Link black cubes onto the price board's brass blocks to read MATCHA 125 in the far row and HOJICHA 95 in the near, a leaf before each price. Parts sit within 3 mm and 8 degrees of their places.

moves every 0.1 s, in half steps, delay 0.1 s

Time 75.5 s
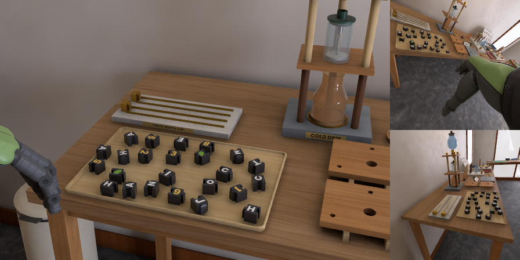C530 R444590359500600501586500551096t515488623i521606624m504606625r487607622e387600322

hold
B500500505
B500500518
B500500535
R500500504 B500500551
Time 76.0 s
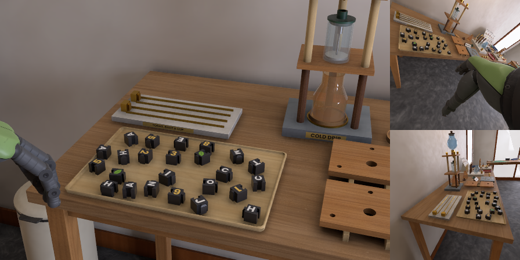C530 R443590363500600501584500553096t515488623i521606624m504606625r487607622e387600323

B500500561
B500500568
B500500568
B500500564
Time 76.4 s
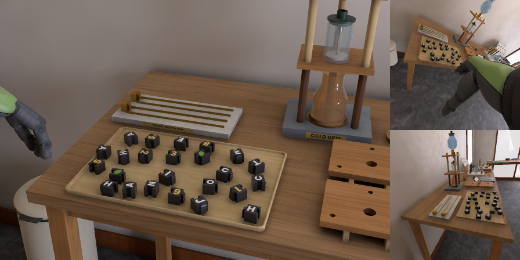C530 R433591388499600501573500568096t515488623i521606624m504606625r487607622e387600337

B500500553
B500500540
B500500524
B502500508
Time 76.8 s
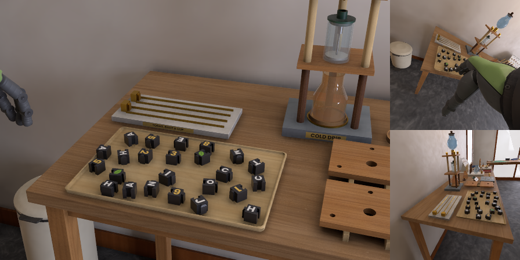C530 R423591405499600501562500578096t515488623i521606624m504606625r487607622e384600349

R500500497 B508500502
B518500502
R503502503 B529500506
B539500510
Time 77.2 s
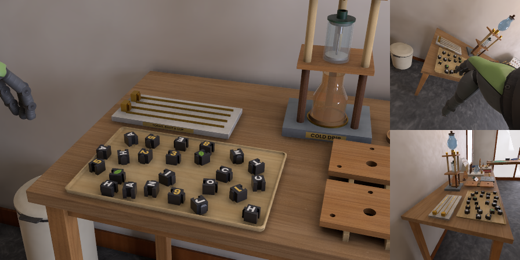C530 R425590409500600501561499579096t515488623i521606624m504606625r487607622e385600353

B548501513
B555501514
B561501514
B564501515
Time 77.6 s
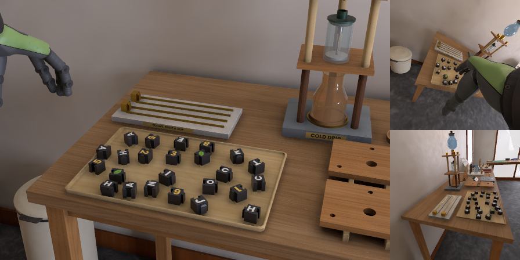C530 R435590431500600501558500581096t515488623i521606624m504606625r487607622e397600372

B567501516
B567501516
B566501516
B563501515
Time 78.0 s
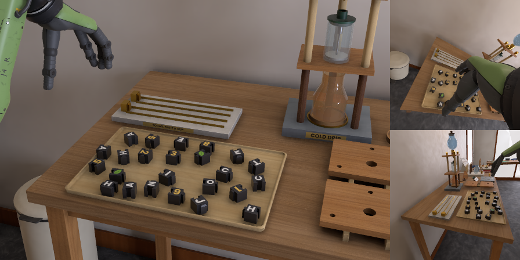C530 R447591460499600500554500584096t515488623i521606624m504606625r487607622e412600398

B559501514
B552501512
B544500510
B535500507
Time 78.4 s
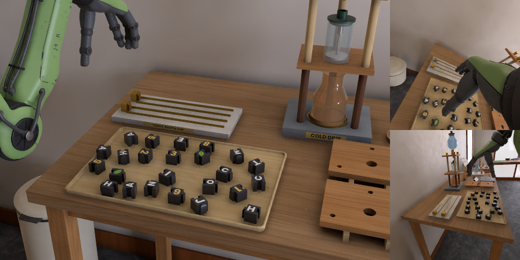C530 R456591486499600500551500586096t515488623i521606624m504606625r487607622e424600423

B525500507
B514500505
hold
hold
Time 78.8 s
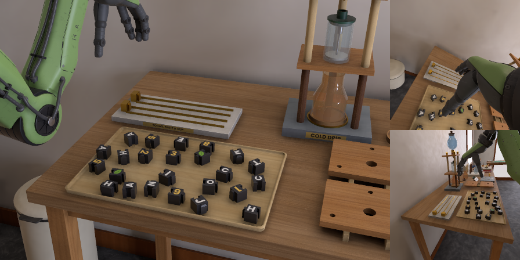C530 R460591495499600500549500587096t515488623i521606624m504606625r487607622e429600434

hold
hold
hold
hold
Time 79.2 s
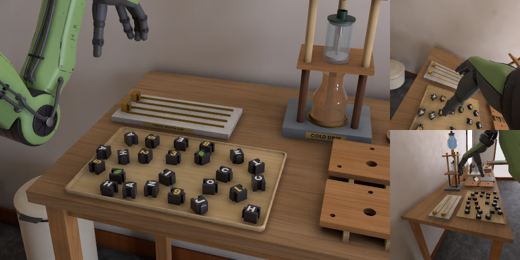C530 R459590495499600501549500587096t515488623i521606624m504606625r487607622e429600434

hold
E499501
E486509
E460526
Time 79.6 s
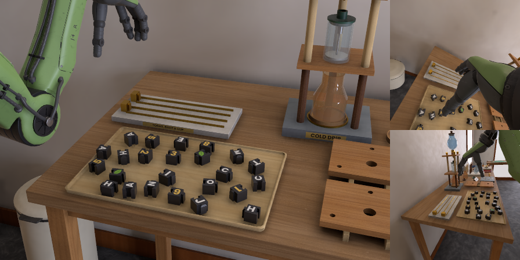C530 R459590495499600501549500587096t515488623i521606624m504606625r487607622e429600434

E432544
E416554
E422550
E447534
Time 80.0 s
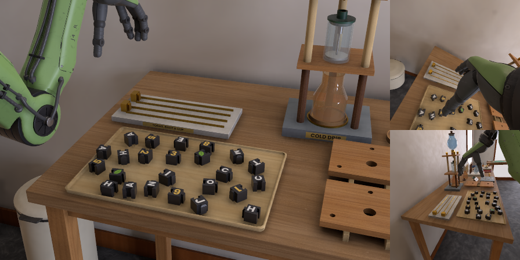C530 R459590495499600500549500587096t515488623i521606624m504606625r487607622e429600434

hold
hold
hold
hold
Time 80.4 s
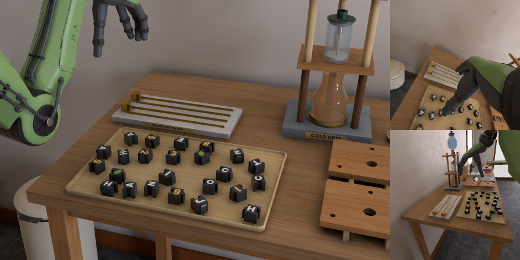C530 R459590495499600500549500587096t515488623i521606624m504606625r487607622e429600434

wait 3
Ri499500500m500493500r500499500
Ri497500500m500467494r500480501
Ri495500500m501444473r501448487
Ri495500500m502448456r502437457
Rm501471460r502457447
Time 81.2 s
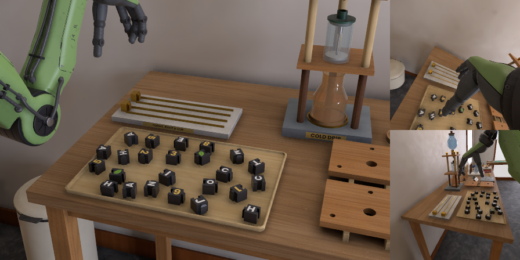C530 R459590495499600500549500587086t515488623i518605624m505573619r488584622e429600434

Rr502484459
Rm501498492r501498485
Rm501499494r500500494
hold
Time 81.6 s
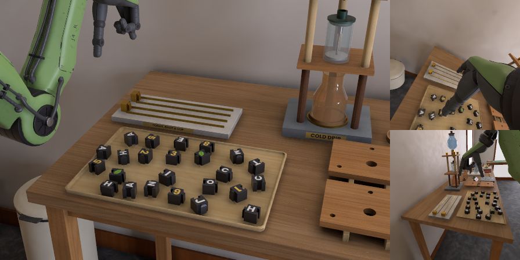C530 R459590495499600500549500587072t515488623i515605624m506544579r490540569e429600434

R502500501t500503501i500492502m500500497
R517496500497498493500t500511502i500483502
R538492503495494486500t500511501i500484501
R561488505491490479500t500512500i500489500
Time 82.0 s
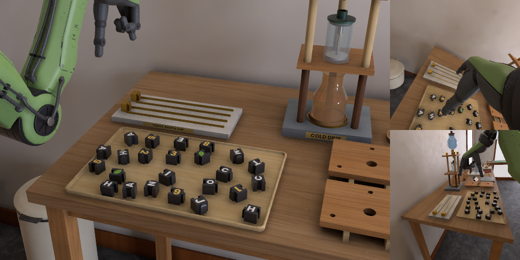C530 R461590495501600500549500587064t515491624i515597626m506543574r490540566e430600434

R576484504489488475500t500510500i500490500
R583480501487488473500t500511500i500488500
R583480498487488473500t500513500i500489500
R573480498489490477500t500511500i500495500
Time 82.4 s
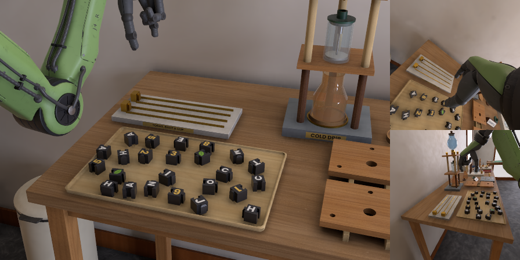C530 R477587495519598492541499591042t515506625i515581626m506543574r490540566e440595435

R555484496493494483500t500499500
R532488496495496489500t500508499i501488498m500500499r500500499
R511496498t500500499i500499500m500500501r501500500
Rt500504500m500500501
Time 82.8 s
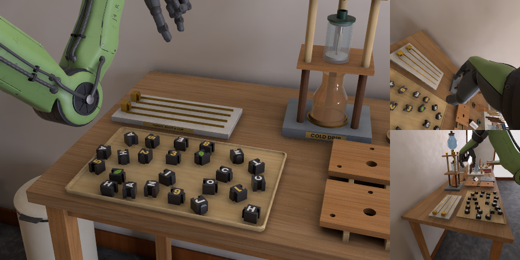C530 R489583494532594488536500593031t515513625i515574625m506543574r490540566e448591434

Rt500502500m500500501
hold
R500510500e500510500
R500526500r499500500e500526500
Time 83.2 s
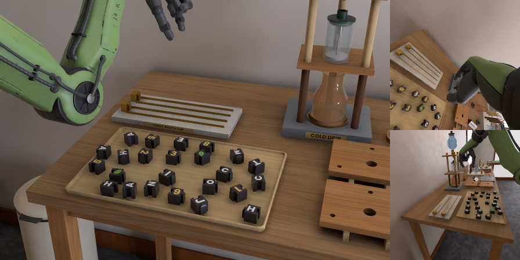C530 R489583494532594487536500593026t515518624i515575626m506543575r491540566e448591434

R500540500e498540499
R500546500e500544497
R500548500e498546496
R498540499e500540500
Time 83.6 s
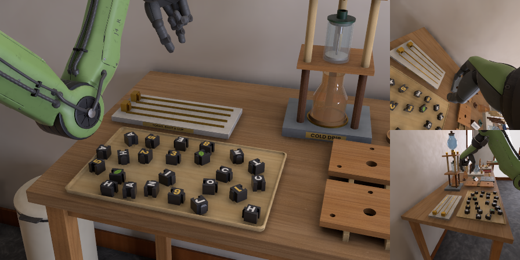C530 R489591494532594487536500593026t515519624i515575626m506543575r490540566e447599434

R498524499e502528504
hold
hold
hold
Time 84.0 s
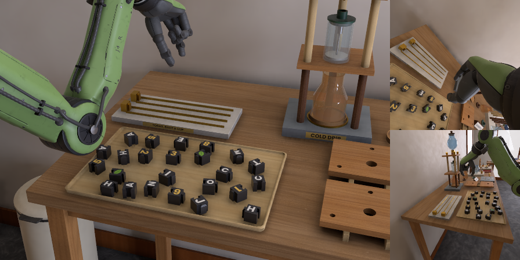C530 R489597494532594487536500593025t515519624i515575626m506543575r490540566e448605434

hold
hold
R516500495504514505500
R534502487505528511500
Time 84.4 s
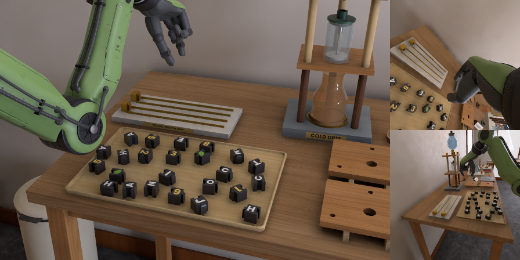C530 R490597494531594487537500593025t515519624i515575626m506543575r490540566e448605434

R547520482508538513500
R554544480509544514500
R552568479509544514500
R548580478509540511500
